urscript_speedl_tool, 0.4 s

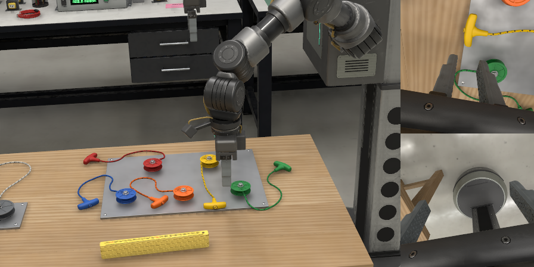R -49 613 1987, 0 100 0, -6 0 100, 110. L 29 770 1352, 0 100 0, 1 0 100, 28. Camera 853, -2 44 90, 100 4 0

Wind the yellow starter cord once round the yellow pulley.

speedl(in_tool([0.000, 0.000, 0.000, 0.00, 0.00, 0.00]), a=5) # right
rq_move(0) # right
speedl(in_tool([-0.060, 0.065, -0.117, 0.00, 0.00, 0.00]), a=5) # left
rq_move(116) # left
